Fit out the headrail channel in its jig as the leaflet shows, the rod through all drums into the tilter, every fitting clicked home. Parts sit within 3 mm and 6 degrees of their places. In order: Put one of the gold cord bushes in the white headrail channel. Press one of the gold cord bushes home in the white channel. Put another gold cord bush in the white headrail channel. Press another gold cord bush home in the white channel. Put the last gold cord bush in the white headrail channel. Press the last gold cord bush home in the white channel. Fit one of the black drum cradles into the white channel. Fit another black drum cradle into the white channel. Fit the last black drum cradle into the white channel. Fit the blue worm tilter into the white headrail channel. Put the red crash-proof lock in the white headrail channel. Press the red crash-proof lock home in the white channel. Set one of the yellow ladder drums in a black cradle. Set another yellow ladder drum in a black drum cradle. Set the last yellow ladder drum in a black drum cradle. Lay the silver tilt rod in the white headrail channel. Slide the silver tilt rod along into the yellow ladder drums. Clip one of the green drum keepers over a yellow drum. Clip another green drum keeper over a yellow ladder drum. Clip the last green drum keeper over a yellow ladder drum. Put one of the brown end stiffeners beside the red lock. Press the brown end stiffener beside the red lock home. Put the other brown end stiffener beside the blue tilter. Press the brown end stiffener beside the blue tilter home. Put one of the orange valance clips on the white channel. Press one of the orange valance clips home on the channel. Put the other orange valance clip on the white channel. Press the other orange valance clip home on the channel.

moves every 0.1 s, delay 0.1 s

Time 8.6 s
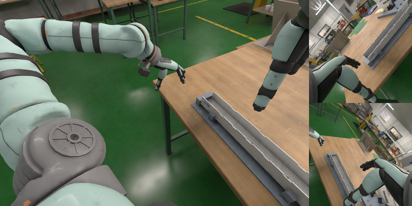C546 R535534288495600499572505569080t513490603i520589604m506590605e578489223 L504584351500600500406500467081t513510603i518411604m503410605e413525326 E546541

R498506495498505515500e511506497
R497507494497507519500e513506495
R495506492496510523500e517510494
R493504492496512528500e520513493
R492501492495515532500e522515491
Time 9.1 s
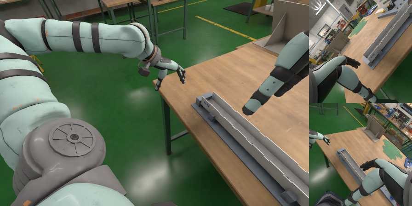C546 R531538285456590497574538556080t513490603i520589604m506590605e587494220 L504584351500600500406500467081t513510603i518411604m503410605e413525326 E546541

R491497493493518536500e524516488
R491492494491521541500e525519486
R494485496488525544500e526521483
R499478499485529547500e526523481
R506471504482532551500e525524479
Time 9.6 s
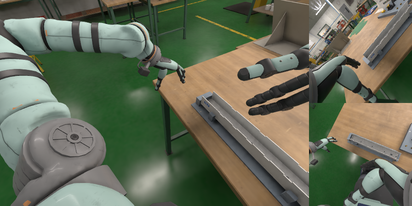C546 R526530284407533519535592515080t513490603i520589604m506590605e600504211 L504584351500600500406500467081t513510603i518411604m503410605e412525326 E546541

R517466508479535553500e524526476
R530465513475537556500e522527474
R545467516472537559500e519526471
R561473518469537561500e517526467
R574484517467537563500e514526467
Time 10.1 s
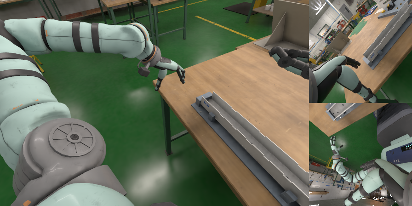C546 R547511295448470580430568480080t513490603i520589604m506590605e610517195 L504584351500600500406500467081t513510603i518411604m503410605e412525326 E546541

R585497513465537566500
R592512505465536568500
R594528496467535569500
R591543486469534568500
R584553477471534564500
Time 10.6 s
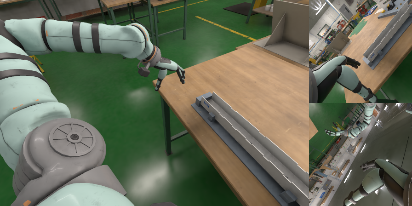C546 R600524297527525593421450536080t513490603i520589604m506590605e614529175 L504584352500600500406500467081t513510603i518411604m503410605e412525326 E546541

R575556471475534551500e496511473
R565557468475532534500e498515479
R553557465473525519500e499514486
R540554462471516510500e499510491
R527551460471508507500e499510491
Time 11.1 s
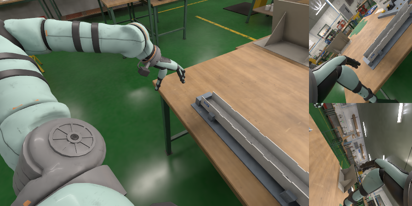C546 R633558278535581547488454588080t513490603i520589604m506590605e612535164 L504584352500600500406500467081t513510603i518411604m503410605e412525326 E546541

R514546460472501507500e500511493
R504539460475495509500e499509494
R496531462479491510500e499507494
R491524466483488510500e499507495
R489517471486487509500e500506497
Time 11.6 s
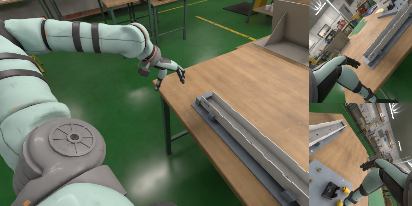C546 R635580256517598511482492598080t513490603i520589604m506590605e611539159 L504584352500600500406500467081t513510603i518411604m503410605e412525326 E546541

R488512475490487509500e500506499
R489507478493487508500e500506499
R490504482495489507500e500505498
R492502487497491505500
R494501490498493504500
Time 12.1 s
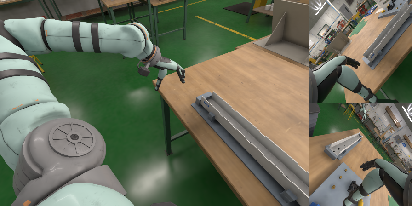C546 R628584245502600501462500593080t513490603i520589604m506590605e610541157 L504584352500600500406500467081t513510603i518411604m503410605e412525326 E546541

R496500494499496503500
R498499497500498501500
hold
hold
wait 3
R498497499
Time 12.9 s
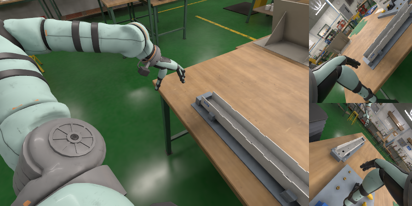C546 R628584243500600500458500591080t513490603i520589604m506590605e610541157 L504584352500600500406500467081t513510603i518411604m503410605e412525326 E546541

hold
hold
R500501499t500501500i500497501m500499500
R500503499t500506501i500491501m500493500
R499503499t500511501i500486501m500488500
